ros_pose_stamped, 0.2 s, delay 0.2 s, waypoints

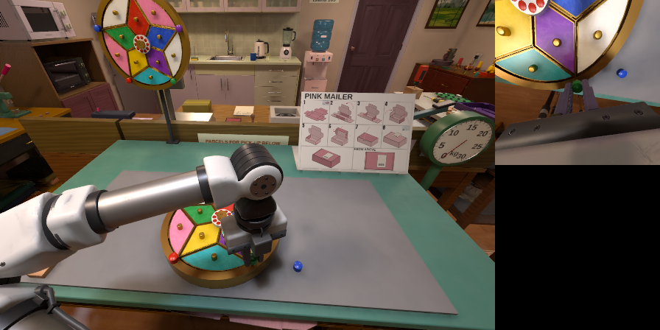R 495 11 941, 0 0 -100, 41 -91 0, 18. Base. Head 4 35. Camera 258 6 1341, 82 6 -57, 7 -100 0
pose: {position: {x: 0.4952, y: 0.0109, z: 0.9413}, orientation: {x: 0.978, y: 0.207, z: 0.001, w: 0.001}}
gripper: {position: 0.0182}
base: {forward: 0.0000, left: 0.0000, turn_left: 0.000}
head: {pan: 0.069, tilt: 0.610}

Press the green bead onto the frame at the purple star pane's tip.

pose: {position: {x: 0.4951, y: 0.0110, z: 0.9292}, orientation: {x: 0.979, y: 0.206, z: 0.000, w: -0.001}}
gripper: {position: 0.0004}
base: {forward: -0.0003, left: -0.0001, turn_left: 0.000}
head: {pan: 0.055, tilt: 0.616}
